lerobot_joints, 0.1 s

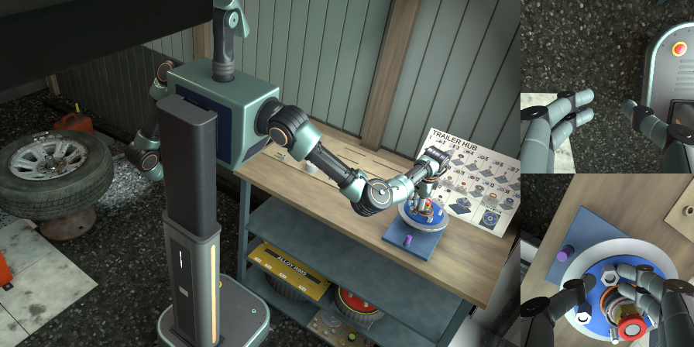R joints 12 58 78 60 -92 -46, 458 -578 992, 7 6 -100, 80 59 9, 23, tips 0 -21 145, 12 19 146, -12 19 146. L joints -32 8 72 0 -41 89, 104 330 594, -2 12 -99, -8 -99 -12, 30, tips 0 24 145, 12 -23 147, -12 -23 147. Torso joints 821. Base. Camera -843 -798 2028, 64 45 -62, 61 -79 6
{"right_j1.pos": 12.1, "right_j2.pos": 58.2, "right_j3.pos": 78.2, "right_j4.pos": 60.5, "right_j5.pos": -92.4, "right_j6.pos": -46.0, "right_grip.pos": 18, "right_thumb_x.pos": 0.0, "right_thumb_y.pos": -20.7, "right_thumb_z.pos": 145.1, "right_index_x.pos": 11.5, "right_index_y.pos": 18.8, "right_index_z.pos": 146.0, "right_middle_x.pos": -11.5, "right_middle_y.pos": 19.2, "right_middle_z.pos": 146.2, "left_j1.pos": -32.1, "left_j2.pos": 8.4, "left_j3.pos": 72.1, "left_j4.pos": 0.3, "left_j5.pos": -41.2, "left_j6.pos": 89.4, "left_grip.pos": 23, "left_thumb_x.pos": 0.0, "left_thumb_y.pos": 24.0, "left_thumb_z.pos": 145.4, "left_index_x.pos": 11.5, "left_index_y.pos": -22.7, "left_index_z.pos": 146.7, "left_middle_x.pos": -11.5, "left_middle_y.pos": -22.7, "left_middle_z.pos": 146.7, "t1.pos": 821.0, "forward.pos": 0.0, "left.pos": 0.0, "turn_left.pos": 0.0}

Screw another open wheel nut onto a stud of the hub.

{"right_j1.pos": 16.1, "right_j2.pos": 55.9, "right_j3.pos": 74.5, "right_j4.pos": 58.3, "right_j5.pos": -96.1, "right_j6.pos": -75.1, "right_grip.pos": 18, "right_thumb_x.pos": 0.0, "right_thumb_y.pos": -21.2, "right_thumb_z.pos": 144.7, "right_index_x.pos": 11.5, "right_index_y.pos": 19.0, "right_index_z.pos": 146.0, "right_middle_x.pos": -11.5, "right_middle_y.pos": 19.5, "right_middle_z.pos": 146.3, "left_j1.pos": -32.1, "left_j2.pos": 8.4, "left_j3.pos": 72.1, "left_j4.pos": 0.3, "left_j5.pos": -41.2, "left_j6.pos": 89.4, "left_grip.pos": 24, "left_thumb_x.pos": 0.0, "left_thumb_y.pos": 24.3, "left_thumb_z.pos": 145.5, "left_index_x.pos": 11.5, "left_index_y.pos": -23.0, "left_index_z.pos": 146.8, "left_middle_x.pos": -11.5, "left_middle_y.pos": -23.0, "left_middle_z.pos": 146.8, "t1.pos": 821.0, "forward.pos": 0.0, "left.pos": 0.0, "turn_left.pos": 0.0}
